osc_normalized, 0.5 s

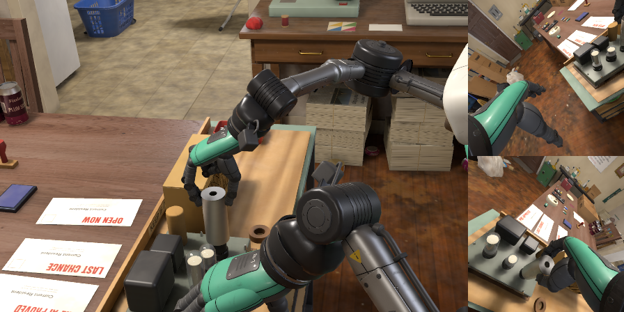R 622 -28 184, 0 0 -100, 100 2 0, 35, tips 15 22 124, 24 72 125, 5 72 125, -10 43 56, -22 42 51. L 491 311 246, 0 0 -100, -100 0 0, 96, tips 15 12 123, 21 -106 124, 4 -106 125, -12 -107 122, -28 -104 102. Base. Camera 364 740 749, 23 -83 -51, -97 -23 -6

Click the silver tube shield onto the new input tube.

[0.002, -0.004, -0.093, -0.004, -0.014, 0.000, 0.59, 0.000, 0.000, 0.000, 0.000, 0.000, 0.000, 0.000, 0.000, 0.000, 0.000, 0.000, 0.000, 0.000, 0.000, 0.000, 0.000, 0.000, 0.000, 0.000, 0.000, 0.000, -1.00, 0.000, 0.000, 0.000, 0.000, 0.000, 0.000, 0.000, 0.000, 0.000, 0.000, 0.000, 0.000, 0.000, 0.000, 0.000, 0.000, 0.000, 0.000]
